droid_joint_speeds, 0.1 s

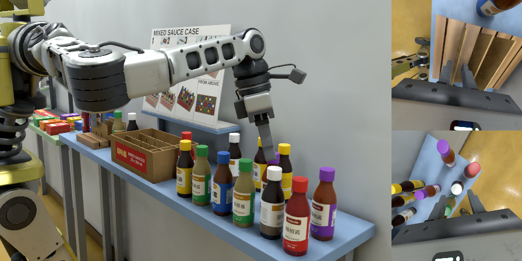R joints 130 104 -120 101 -108 90 -136, 336 -578 187, 18 -19 -97, -71 -70 0, 50. L joints 98 72 -118 112 -95 70 -50, 376 340 80, 0 0 -100, 100 -1 0, 24. Torso joints 427. Base. Camera -213 -1031 390, 61 76 -23, 78 -62 0

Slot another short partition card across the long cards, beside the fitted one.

[0.00, 0.00, 0.00, 0.00, 0.00, 0.00, 0.00, 0.55, 0.00, 0.00, 0.00, 0.00, 0.00, 0.00, 0.00, 1.00, 0.000, 0.000, 0.000, 0.00]
